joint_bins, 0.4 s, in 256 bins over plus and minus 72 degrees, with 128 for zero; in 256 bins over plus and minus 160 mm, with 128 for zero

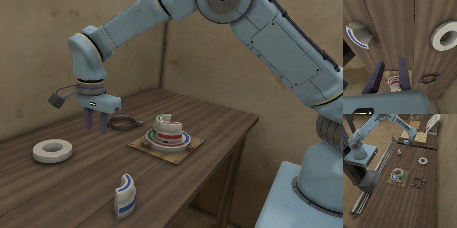R joints -35 48 -25 80 4 67 71, 622 211 930, -1 0 -100, 100 9 -1, 35. Torso joints 515. Base. Camera 144 690 1238, 43 -82 -37, -86 -50 10

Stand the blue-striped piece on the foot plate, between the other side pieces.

126 126 129 135 130 122 127 147 128 128 128 128
